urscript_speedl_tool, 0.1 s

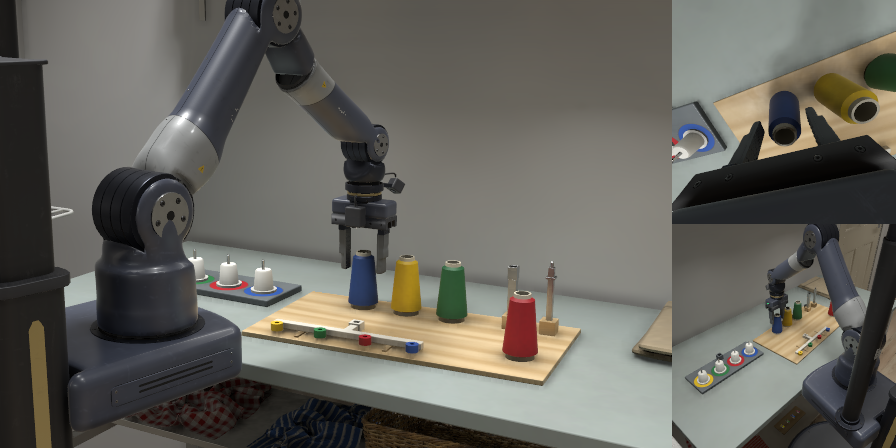R 52 454 1723, 0 100 -1, 87 0 -49, 62. Camera 544, 0 21 98, 100 0 0

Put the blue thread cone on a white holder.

speedl(in_tool([0.000, 0.000, 0.000, 0.00, 0.00, 0.00]), a=5)
rq_move(111)
